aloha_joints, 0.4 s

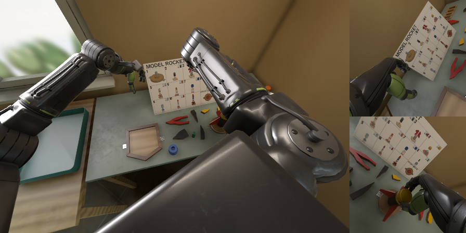R joints 91 13 125 129 -39 -89 -138, 249 -479 133, 1 0 -100, 96 -28 1, 36, tips 15 21 124, 24 71 126, 6 72 125, -10 40 61, -21 39 56. L joints 80 1 -75 71 65 -65 18, 536 -150 273, -1 0 -100, -62 78 0, 62, tips 15 -8 125, 24 -85 126, 7 -85 126, -10 -40 66, -22 -39 60. Torso joints 479. Base. Camera 83 -42 675, 46 -31 -83, -56 -83 0
[1.388, 0.012, -1.312, 1.240, 1.127, -1.129, 0.308, 0.65, 0.015, -0.008, 0.125, 0.024, -0.085, 0.126, 0.007, -0.085, 0.126, -0.010, -0.040, 0.066, -0.022, -0.039, 0.060, 1.589, 0.225, 2.181, 2.247, -0.688, -1.556, -2.403, 0.37, 0.015, 0.021, 0.124, 0.024, 0.071, 0.126, 0.006, 0.072, 0.125, -0.010, 0.040, 0.061, -0.021, 0.039, 0.056, 0.479, 0.000, 0.000, 0.000]

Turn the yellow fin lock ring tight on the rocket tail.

[1.388, 0.012, -1.312, 1.239, 1.128, -1.130, 0.307, 0.65, 0.015, -0.008, 0.125, 0.024, -0.085, 0.126, 0.007, -0.086, 0.126, -0.010, -0.040, 0.066, -0.021, -0.039, 0.059, 1.733, 0.136, 2.325, 2.358, -0.378, -1.179, -2.126, 0.21, 0.017, 0.041, 0.119, 0.023, 0.060, 0.123, 0.006, 0.061, 0.122, -0.010, 0.041, 0.058, -0.021, 0.041, 0.053, 0.478, 0.000, 0.000, 0.000]
